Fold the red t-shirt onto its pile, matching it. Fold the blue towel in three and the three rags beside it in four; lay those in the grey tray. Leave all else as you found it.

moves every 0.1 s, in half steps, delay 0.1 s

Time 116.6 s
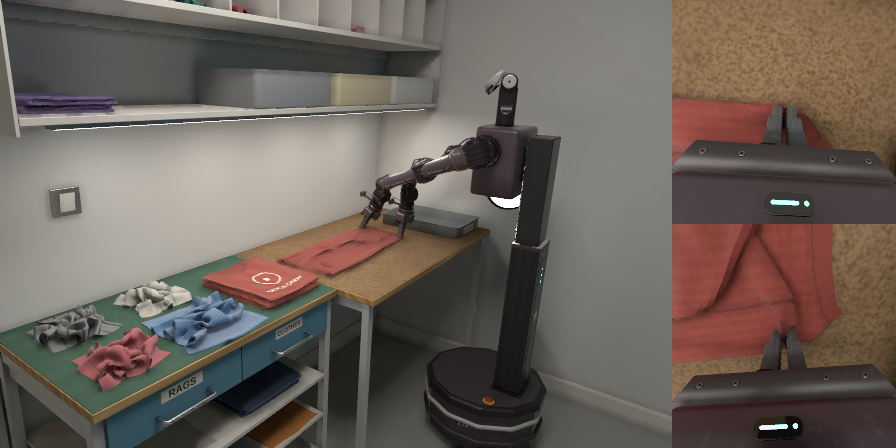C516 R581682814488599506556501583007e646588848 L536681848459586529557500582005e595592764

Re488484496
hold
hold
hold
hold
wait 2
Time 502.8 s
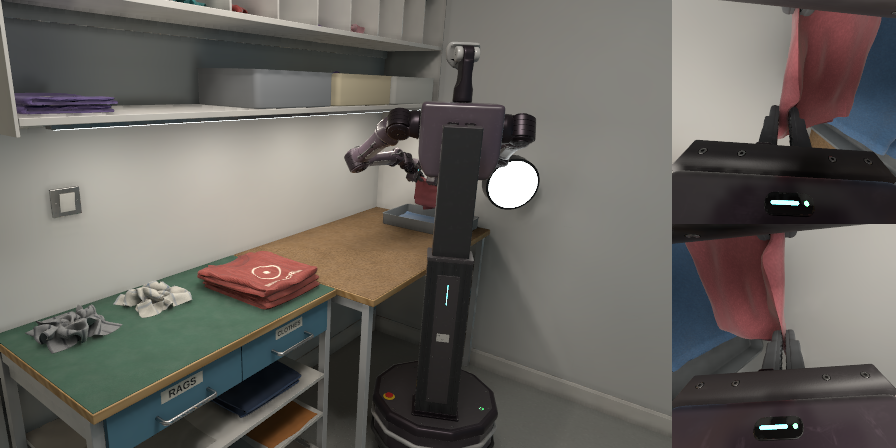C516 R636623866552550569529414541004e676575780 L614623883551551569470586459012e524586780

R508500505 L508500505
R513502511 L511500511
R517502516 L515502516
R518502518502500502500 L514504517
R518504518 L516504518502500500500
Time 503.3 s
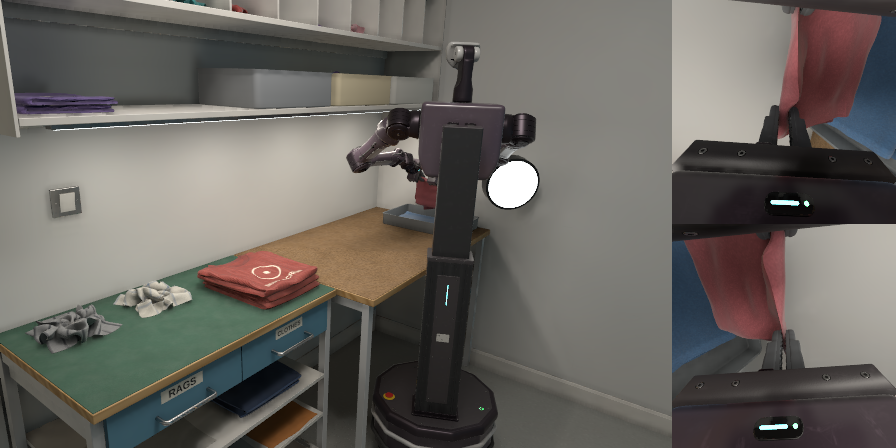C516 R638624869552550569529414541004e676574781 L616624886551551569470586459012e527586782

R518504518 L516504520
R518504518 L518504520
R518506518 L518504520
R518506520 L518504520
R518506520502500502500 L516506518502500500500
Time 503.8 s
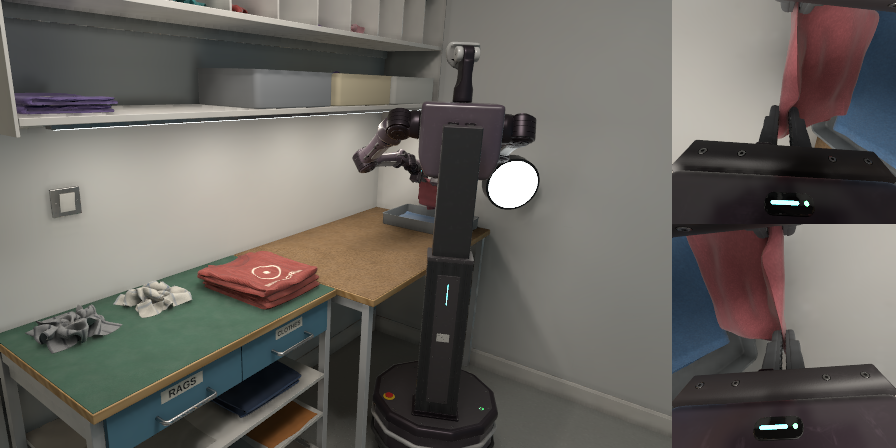C516 R643626875551550569529414541004e677571782 L620626892551550570470586459012e534587786

R518510518 L514510517
R519512516 L516512518
R517512516 L516512518
R517512516 L517514516
R515512516 L517512516
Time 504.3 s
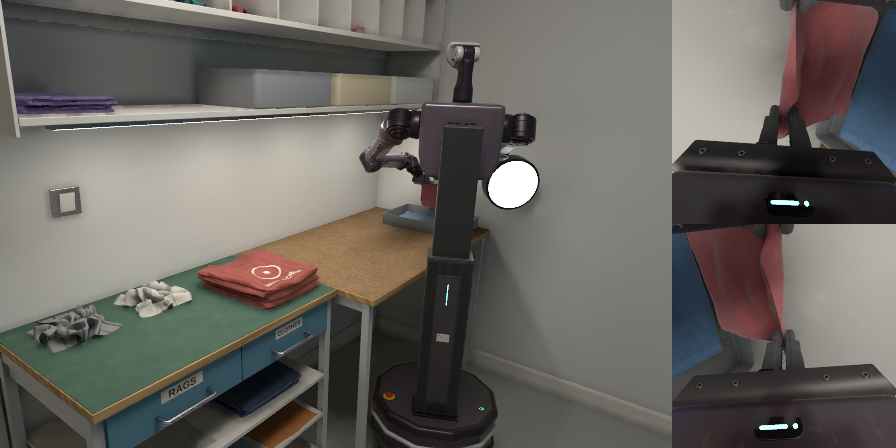C516 R648629881551550570530414540004e675569783 L625629898551550570470587460012e542586789

R515514516 L515512516
R517516516 L515514516
R515518512 L513518513
R511520509 L511520511
R508520503 L506522505
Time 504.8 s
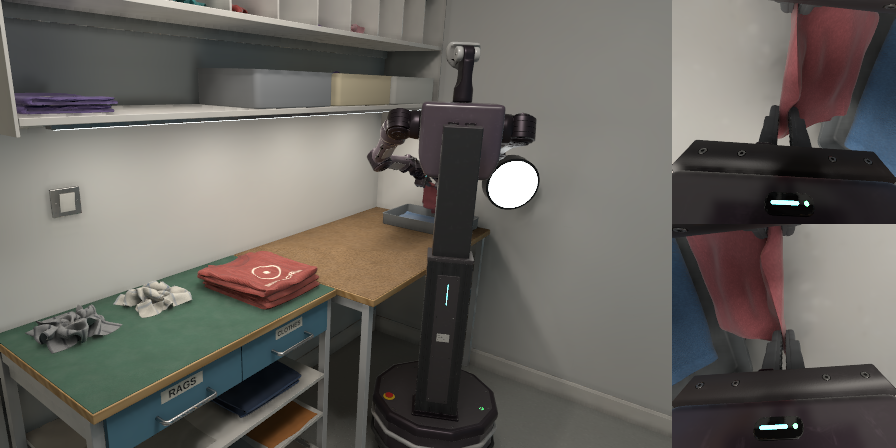C516 R652634887551550570530414540004e671569783 L629634904551550570470587460012e550586792

R502520496 L502520496498500502500
R497518486498500502500 L495518487
R490516477496500504500 L490514481498500502500
R486516475496500504500 L484516476496500504500
R486516475496502504500 L486516475496500504500
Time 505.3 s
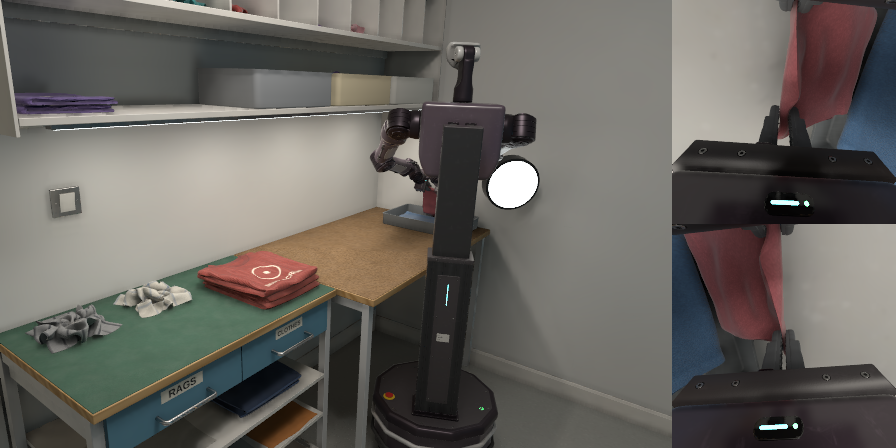C516 R651640886550552569531415542004e668571782 L628640903551552569469586459012e552586792

R488516475496502504500 L486516477496500504500
R488516475496500504500 L486516475494500503500
R488514475496500504500 L484516476494500503500
R488514475493500505500 L486514477496500504500
R486518475493500505500 L486516477495500506500
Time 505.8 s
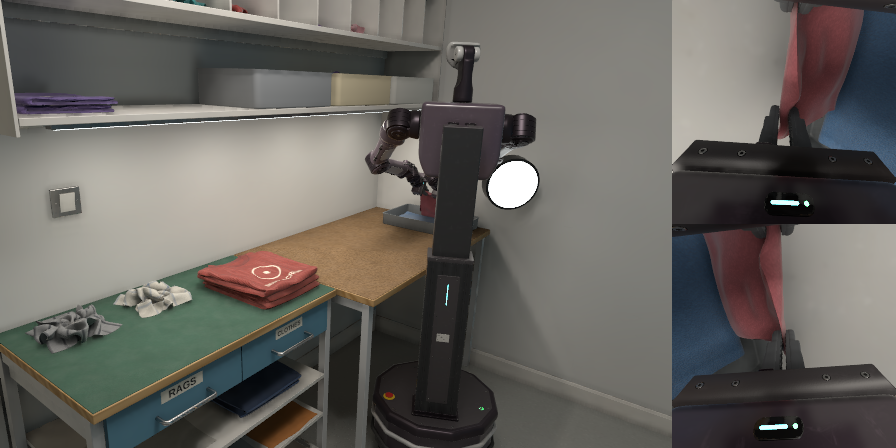C516 R647645880549556566533417545004e668574780 L624645897549557566467582454012e547588789

R488518475493500505500 L486518477493500505500
R488518477493500505500 L488518477491500505500
R490520477491500505500 L488520479491500505500
R488520477491500507500e482504496 L488522479491500507500
R488518479493502507500 L486520479493500507500
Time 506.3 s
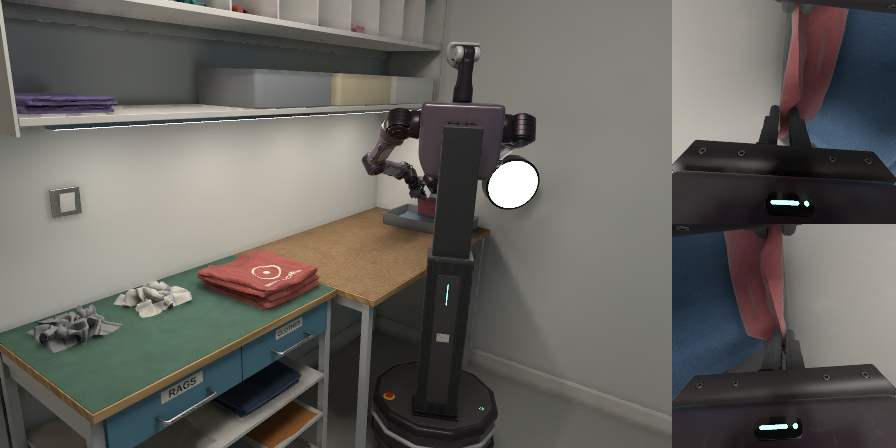C516 R643651875546563562537423551004e668577779 L620651892546563562463578449012e543589788

R490516481493500505500 L490516481493500505500
R492514481493500505500 L492514483494500503500
R495510485496500504500 L495510487496500504500
R499506490498500502500 L497506490
R499502494498500502500
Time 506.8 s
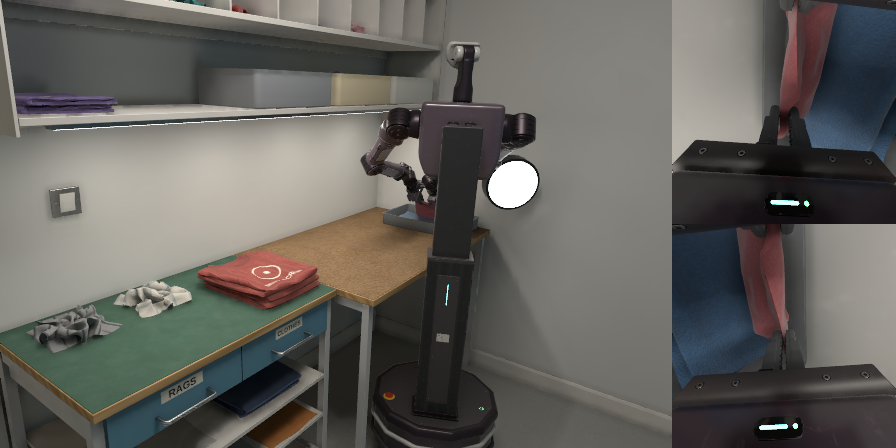C516 R640656871543569558541428555004e667578778 L617656888543569558459572444012e542589787

hold
hold
hold
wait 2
R505496494
hold
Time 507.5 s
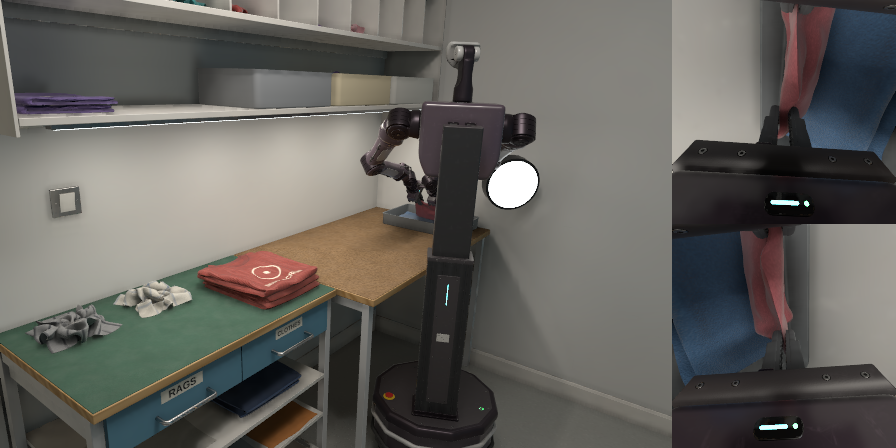C516 R639656870543570558541428556004e667578778 L616656887543569558459572444012e542590787

R504496496
hold
hold
hold
R501500492 L499502494498500502500
R497506490498500502500 L497506492496500504500
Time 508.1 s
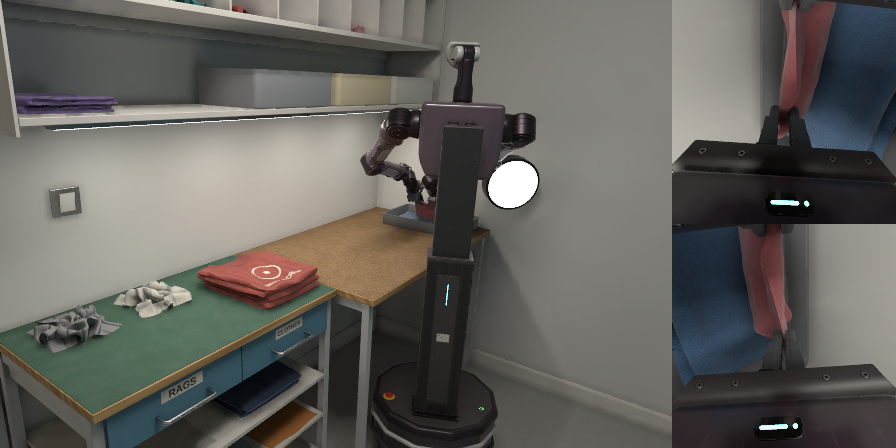C516 R640656870543570558541428556004e667578778 L616656887543569558459572444012e542590787

R495512485496500504500 L495510487496500504500
R492514483493500505500 L492514483494500503500
R490516481491500507500 L490516481493500505500
R488518479491500507500 L490518481491500507500
R490520479491500507500 L488520481491500507500
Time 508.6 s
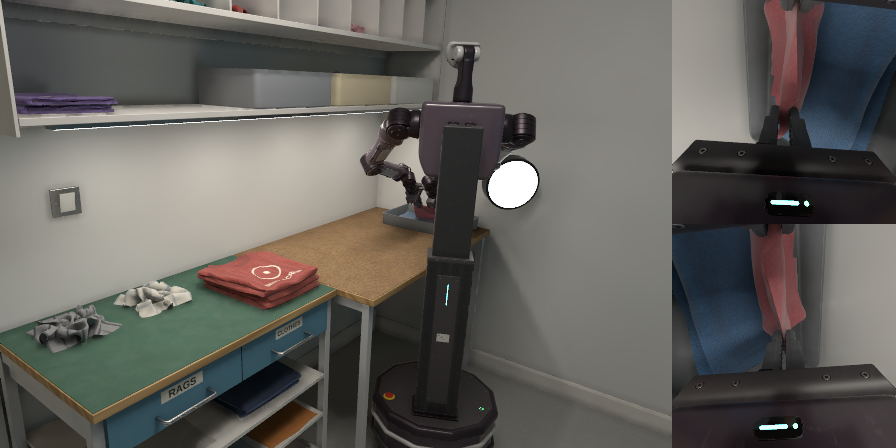C516 R637660867540575554544433560004e666579777 L614660884540574554456567440012e542590787

R490520481491500507500 L490518481491500505500
R490518479491500507500 L488520481491500507500
R488518479491500505500 L488520481491500507500
R490520479491500507500 L490518481491500507500
R490520479491500509500 L490520479489500507500
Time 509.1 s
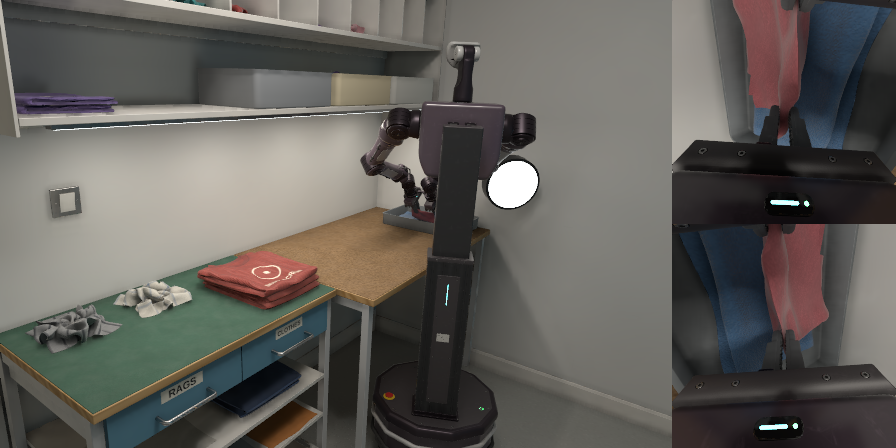C516 R633666862535581547548441565004e664581776 L610667879535581548452559435012e542590787

R492520481489500509500 L490520481489500509500
R490520481487500509500 L490522481489500509500
R490520479489500509500 L490522481489500509500
R490520479489500509500 L488520481489500509500
R492516481489500507500 L492516481489500507500
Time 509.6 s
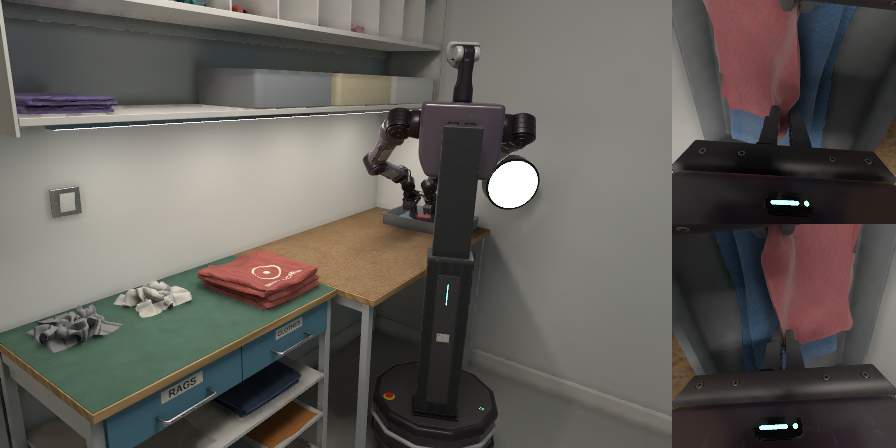C516 R630673858528588538552452571004e661582775 L607673875528588539448548429012e545589788

R494512481491500505500 L494512483491500505500
R495508485493500505500 L493508489493500505500
R499506488 L495506491
L499502494498500502500
hold
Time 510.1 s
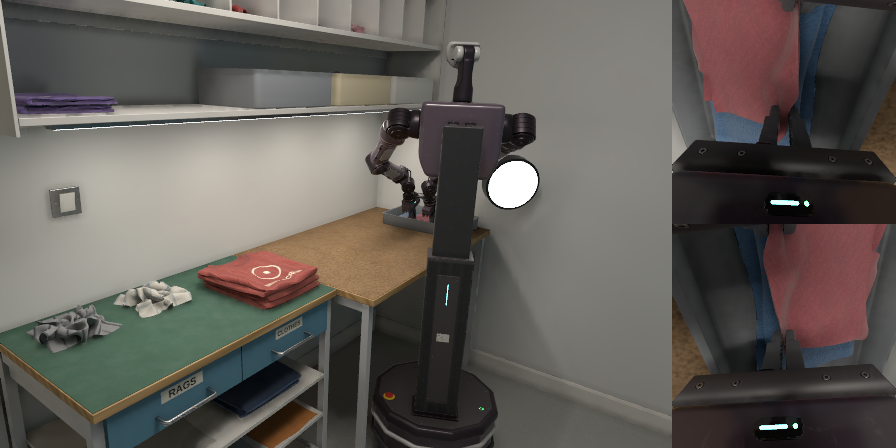C516 R628677855524591533554459574004e657582774 L605677872524591533446541427012e547589789

hold
hold
R499498490 L499498492
R495498485 L495498487
R494498483 L493500485
R496498483500500502510 L493500485500500500510
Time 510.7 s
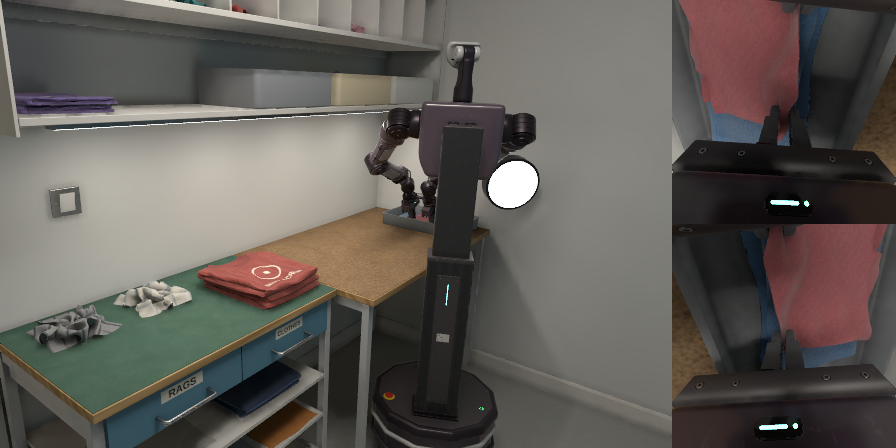C516 R627677854524591533554459574004e658583774 L604677871524592533446540426012e546589789

R497498488500500502508 L495500489
L499498494
hold
R502496496498500500508
R501494492 L499496494
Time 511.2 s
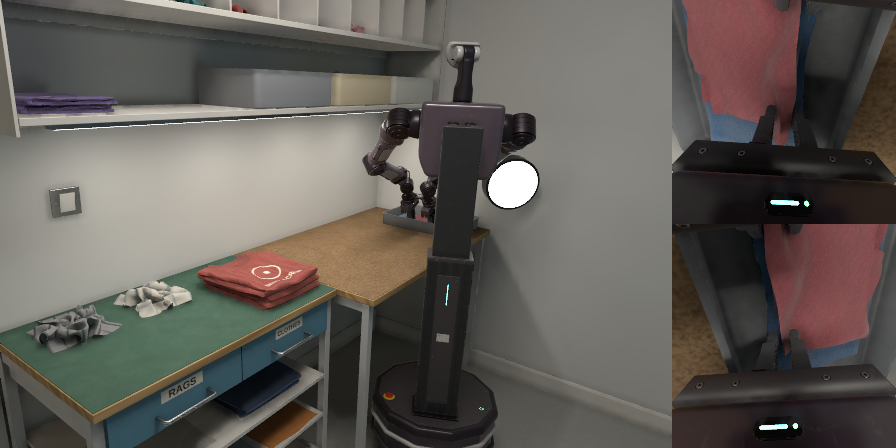C516 R626677852524591533554459574012e659584773 L603677870524592532446540426022e544590788

R497492490498500502520 L497494490498500502510
R497492488498500504500 L495492489496500504500
R497490488496500504506 L495488489
R497486488 L495486489498500504500
R497482490498502502500 L495484489496500504500
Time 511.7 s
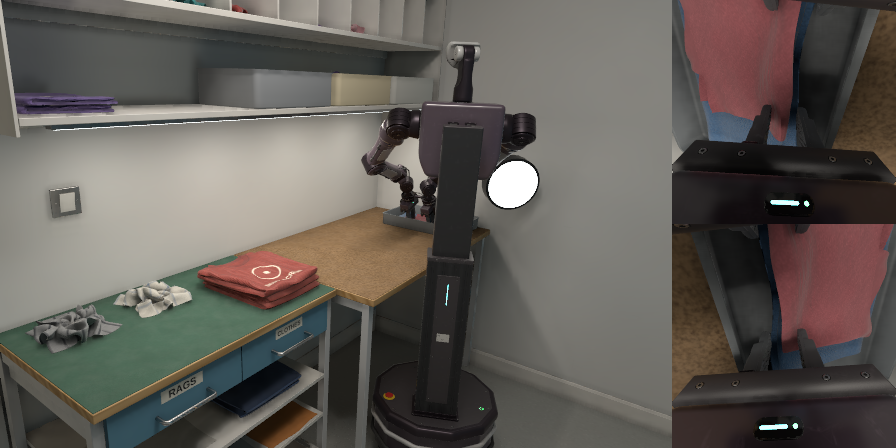C516 R625676851522593530555463575034e660584774 L602675868522593530445538425032e543589787

R499486492
R503494494498500502500 L500494496500500500503
hold
hold
hold
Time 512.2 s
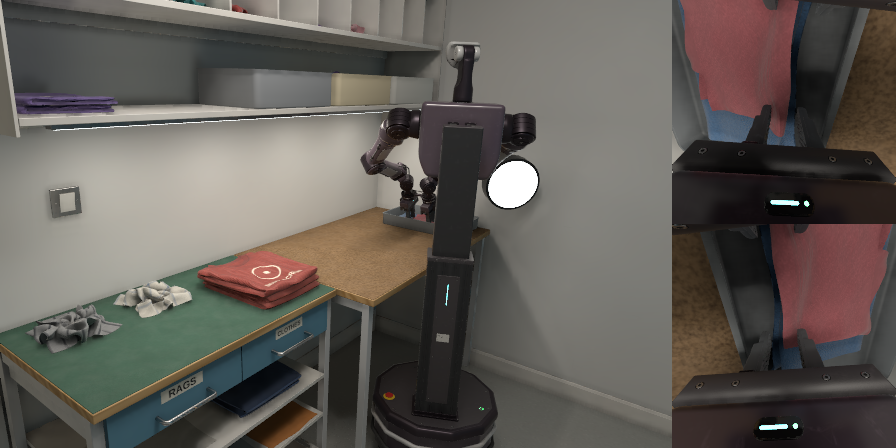C516 R624674850521594528555465575034e661584774 L601674867521593529445536425033e542589788

hold
hold
R502488496502500500500 L500490496
R501478494 L501478494
R501468492502500498500 L499468494502500500500
R499460490 L497460492
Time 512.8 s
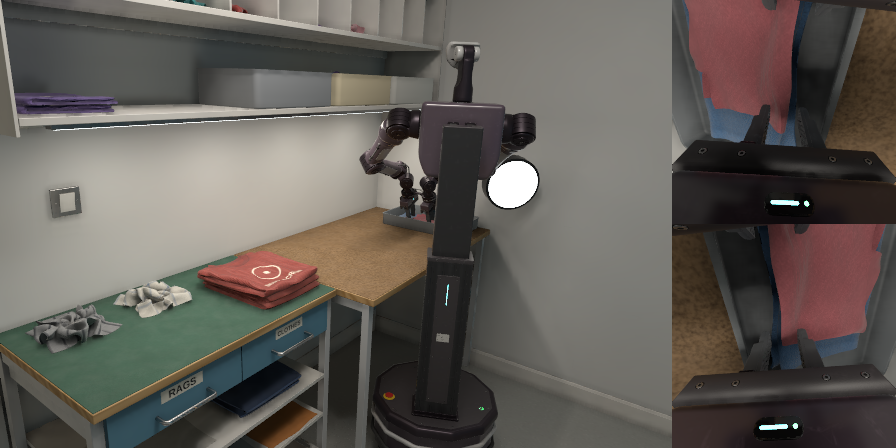C516 R624671849521593529555464575034e663584774 L601671867521593529445536425035e541588788

R497454488502500498500 L495454487502500498500
R493452485504500498500 L493452487504500496500
R492452483504500496500 L492452483504500496500
R490452481505500494500 L490452481504500496500
R488452479507500495500 L490450481507500495500
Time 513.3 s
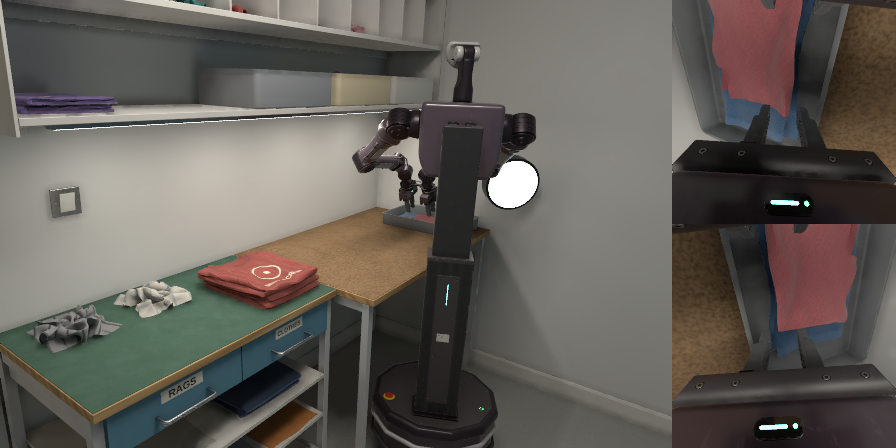C516 R622658847524592532554460574034e667585774 L599659864523592532446540426035e533587785

R488452479506500497500 L490454479507500495500
R492458481504500496500 L492460483506500497500
R493464485504500496500e487512491 L493464485504500496500
R495474487504500496500e489516489 L495474489
R499484490e491510491 L497482492502500498500
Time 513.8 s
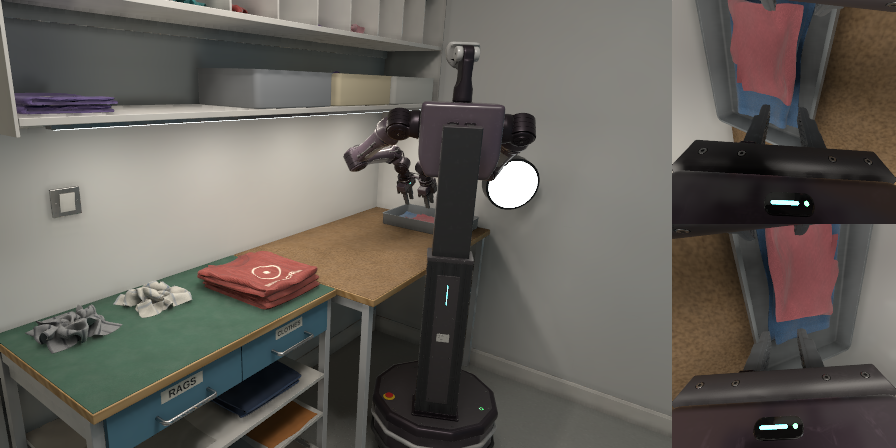C516 R619647842527589537553454572034e665588772 L596648859527589537448546428035e523585781

hold
R502496496
L502498498
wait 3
R500498496
hold
R500498496
hold
hold
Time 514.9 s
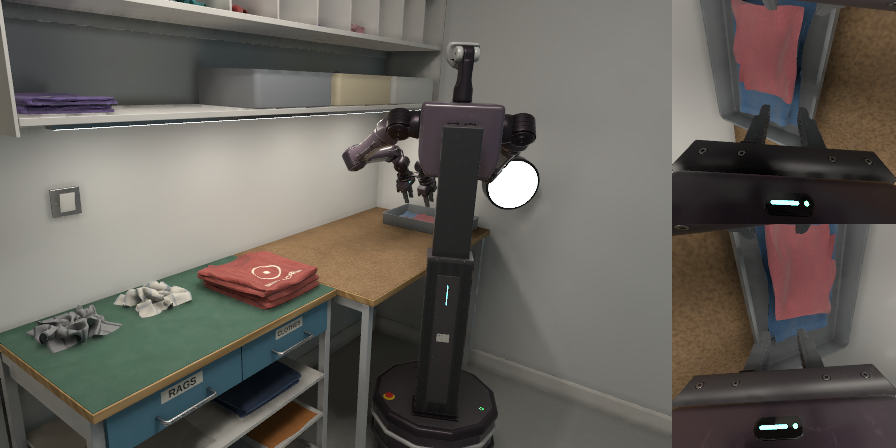C516 R618646842528588538552453571034e664590770 L596646859528588538448547429035e522584780

B499499503
B495498513
B489496528
B484493542
B480490553
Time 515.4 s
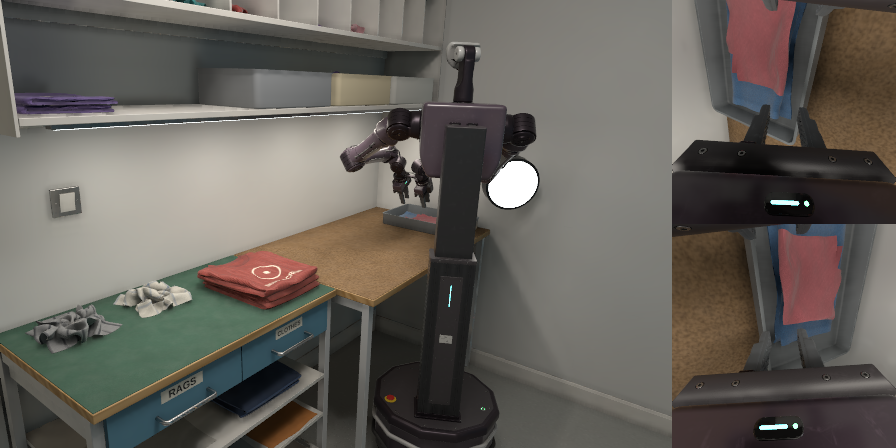C516 R612647839525589539548454574034e662590770 L588647855525588539452547426035e519584774

B476488562
B474488568
B473487571
B473487571
R503498499 B475487568
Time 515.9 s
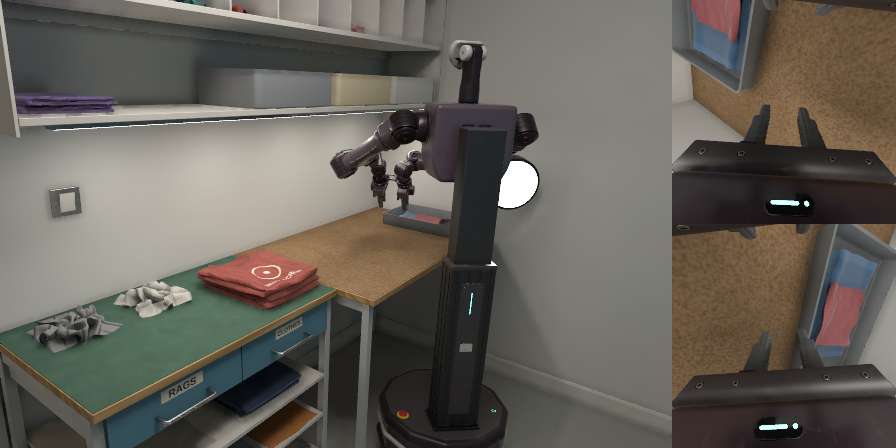C516 R583646819515588544528453584034e650590766 L556646829515588545472547416035e510584736

B477488562
B480490553
B484493542
B489495529
B495498515
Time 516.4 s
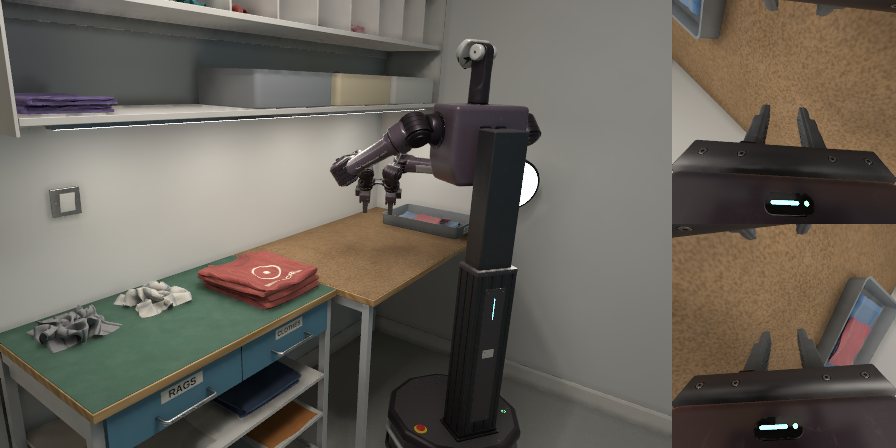C516 R565646799505588547510453588034e640590760 L536646802505588547490547412035e511584700

B497502508
B491507514
B482512528
B472518543
B464523555
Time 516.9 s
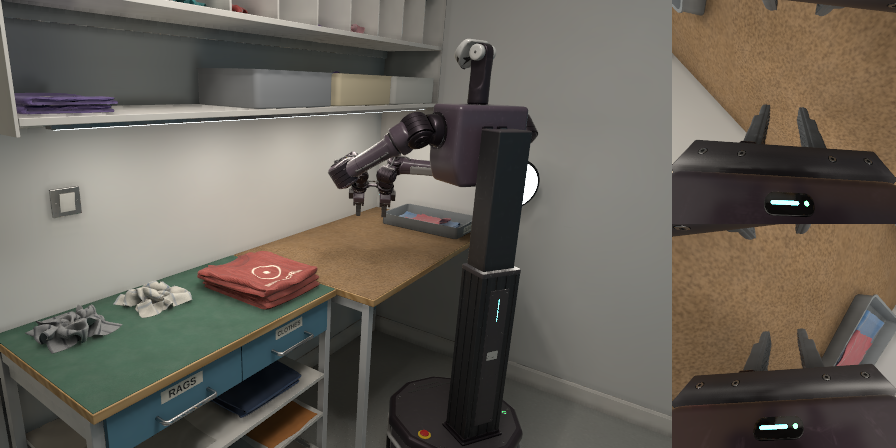C516 R555647789502589546504454589034e634590755 L526647790502589546496546411035e509584685

B458526563
B455528569
B453529571
B454528571
B457526567
